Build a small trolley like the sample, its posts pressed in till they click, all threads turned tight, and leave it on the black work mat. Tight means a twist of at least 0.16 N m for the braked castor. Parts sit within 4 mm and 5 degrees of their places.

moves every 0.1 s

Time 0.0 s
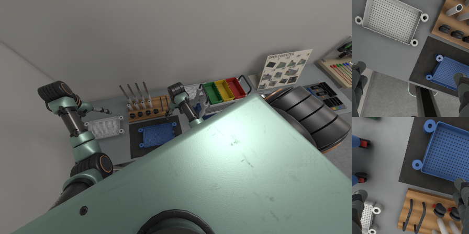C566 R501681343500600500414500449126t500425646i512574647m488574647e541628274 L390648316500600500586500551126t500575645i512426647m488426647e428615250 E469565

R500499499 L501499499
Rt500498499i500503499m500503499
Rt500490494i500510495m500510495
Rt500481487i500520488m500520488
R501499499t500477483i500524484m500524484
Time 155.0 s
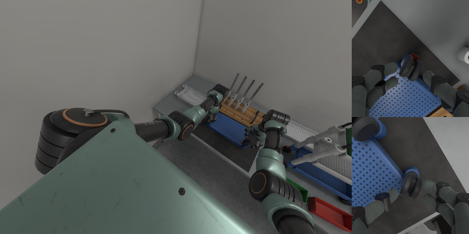C556 R612669323500600500539500408037t500473645i512527647m488527647e572606254 L559669367500600500488500599038t500528645i512473647m488473647e503603310 E537555

R499499499500440500500 L499499499500440500500
R499499498500440500500t500499500 L499498499500440500500
R499498498500439500500 L498498498500439500500
R499499498500440500500 L498499498500440499500
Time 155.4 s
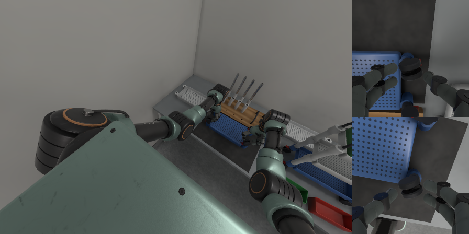C556 R612669323500600500595500468039t500472645i512528647m488527647e572606254 L559669366500600500418500557039t500528645i512473647m488473647e503603310 E537555

R499499498500439500500 L499499498500439499500
R500499499500439500500 L499499499500439500500
R500499499500440500500 L500499499500440500500
R500499499500439500500 L500499499500439500500
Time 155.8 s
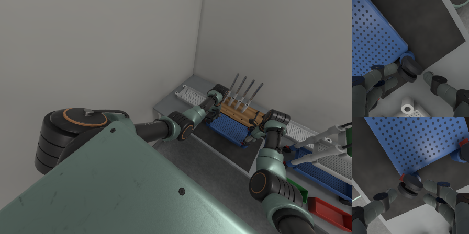C556 R612669323500600500586500552039t500471645i512528647m488527647e572606254 L559669366500600500403500475039t500528645i512473647m488473647e502604310 E537555

R500500498500440500500 L499500498500440500500
R499501498500439500500 L499500499500439500500
R499501498500453500500 L499501499500453500500
R499500499500477500500 L499500499500477500500
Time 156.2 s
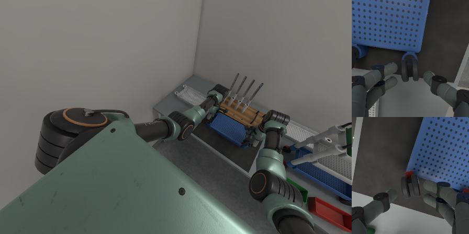C556 R612670323500600500524500597039t500471645i512528647m488527647e572606254 L559669366500600500450500414039t500528645i512473647m488473647e503603310 E537555

L499500498500494500500
hold
Rt500501500i500499500m500498500 Lt500499500i500502500m500501500
R499502499501499500500t500505500i500494500m500494500 L499502499501499500500t500495500i500506500m500505500
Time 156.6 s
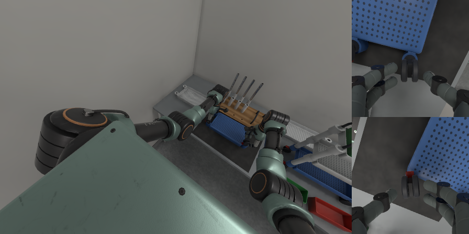C556 R612670323500600500519500598039t500471645i512528647m488527647e572606254 L559670366500600500454500411038t500528645i512473647m488473647e503603310 E537555

R499508499501497500500 L499508499501497500500
R499511498500497500500t500505500i500494500m500494500 L499511499500497500500t500495500i500506500m500506500
R499509498t500505500i500494500m500494500 L499508500t500495500i500506500m500506500
R499505499t500505500i500494500m500494500 L499505500t500495500i500501499m500506500
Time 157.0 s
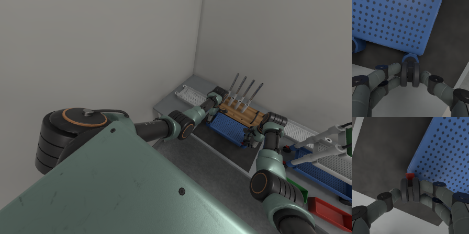C556 R612673323500600500516500599028t500477645i512522647m488522647e573606254 L559673366500600500457500410028t500523645i512478647m488478647e503603311 E537555

Rt500505500i500499500m500499500 L499502499t500498500m500501500
R499500499500514500500t500503499i500497499m500496499 L499501499500515499500t500495498i500506498m500504498
R500501501500537500500t500509497i500493497m500492497 L500500501500538500500t500490496i500510497m500508497
R501501502500554500500t500513495i500488496m500487495 L501500502500554500500t500486495i500514496m500511496
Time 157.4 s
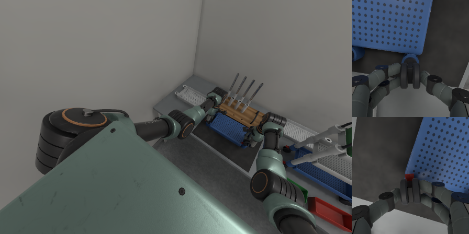C556 R612674324500600500538500593024t500479646i512520647m488521647e573605254 L559674367500600500437500422024t500521645i512479646m488480646e503602312 E537555

R501500502500560500500m500487495 L502500502500560500500
R502500502500562500500t500514495m500487496 L503499502500562500500i500512497
R503500501500562500500 L503499501501561500500
R503500500500560500500 L503499500501560500500
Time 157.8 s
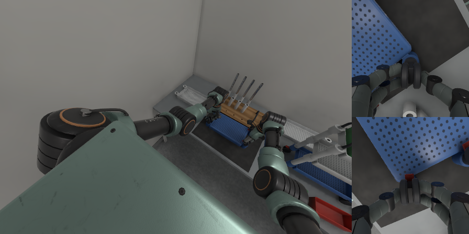C556 R613674325500600500594500533023t500480645i512519646m488520647e575603256 L561674368500600500400500495023t500521645i512481646m488481646e504599313 E537555

R503500499500562500500 L503499499500562500500
R503500499500562500500 L504499499500561500500
R503500498501562500500 L503499498500561500500
R503500497501561500500 L503499497501561500500
